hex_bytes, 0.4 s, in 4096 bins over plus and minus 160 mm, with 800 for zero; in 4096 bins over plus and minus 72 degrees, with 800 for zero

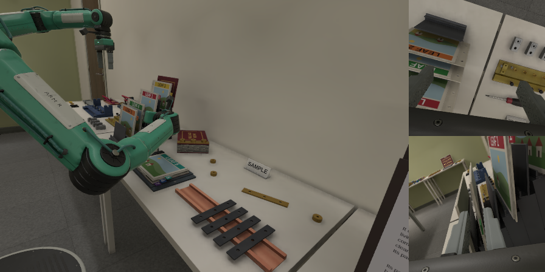R -242 225 957, -60 4 80, 78 24 58, 18. L -483 32 1113, 0 100 0, -71 0 71, 110. Base. Camera 395, 2 31 95, 100 -6 0

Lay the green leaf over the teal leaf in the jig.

8207FD8188308327DAD5B800800800800800800000800800800
